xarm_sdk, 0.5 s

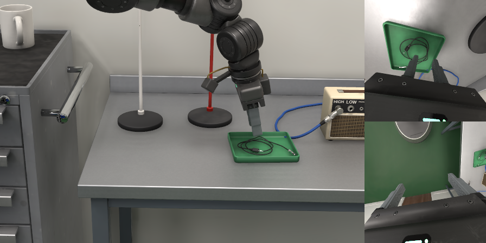R 451 73 468, 0 0 -100, 0 100 0, 110. L 554 585 49, 22 13 -97, -9 99 11, 36. Camera 402 -658 579, -1 92 -39, 100 1 1
right.set_servo_cartesian([451.4, 72.6, 468.1, -180.0, -0.1, -179.9])
right.set_gripper_position(850)
left.set_servo_cartesian([554.4, 585.1, 48.8, 173.4, 13.3, -176.4])
left.set_gripper_position(277)

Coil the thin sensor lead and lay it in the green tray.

right.set_servo_cartesian([450.9, 72.5, 468.3, -180.0, 0.0, -179.9])
left.set_servo_cartesian([559.0, 531.2, 105.9, 168.9, 30.9, -176.4])
left.set_gripper_position(463)
